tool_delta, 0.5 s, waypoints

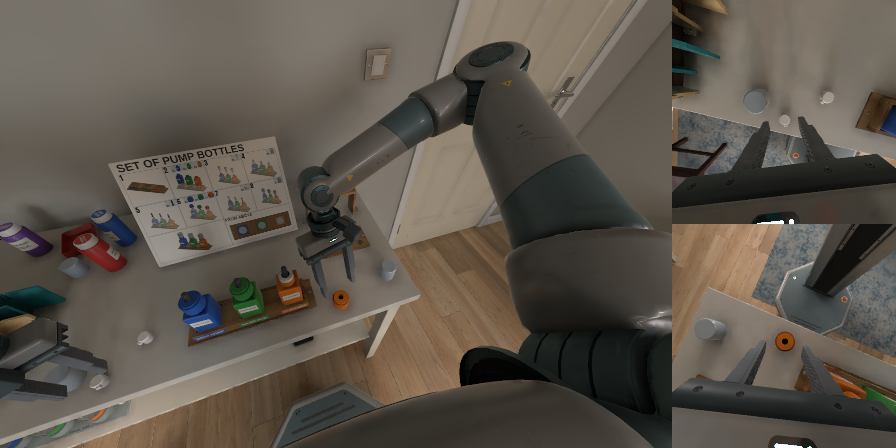R 9 511 265, 16 96 -25, -84 0 -55, 66. L -490 524 71, 0 100 0, 75 0 66, 52. Base. Camera 1383, 1 74 67, 100 -1 0

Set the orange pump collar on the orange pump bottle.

R501502555 L500500500 B500500500
